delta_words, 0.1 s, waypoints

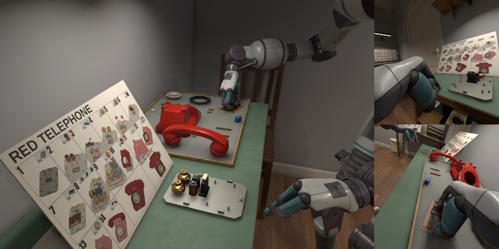R 217 491 1168, 17 98 -12, -59 0 -81, 15, tips 24 32 134, 26 81 136, 9 55 93. L 199 458 470, -70 70 14, 66 57 50, 0, tips 29 -54 100, 26 -59 153, 8 -54 93. Base. Camera 503, 0 44 90, 100 -1 0

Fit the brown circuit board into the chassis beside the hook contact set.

R right 1 down 1 tipaway 0 close 15t501514494i502487493m500500496 L right 0 cw 1t500499500i499498501m500500500 B500500500
